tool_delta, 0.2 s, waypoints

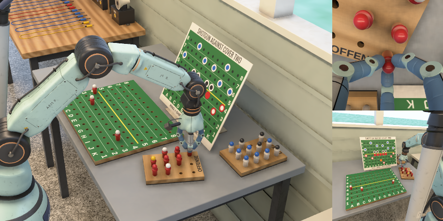R 93 1030 1347, 0 100 0, 4 0 100, 12, tips 0 -13 147, 13 7 147, -13 7 147. Base. Camera 1092, 0 55 84, 100 -1 0

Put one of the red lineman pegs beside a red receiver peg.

R500500498500500500488t500516491i478488485m521489486
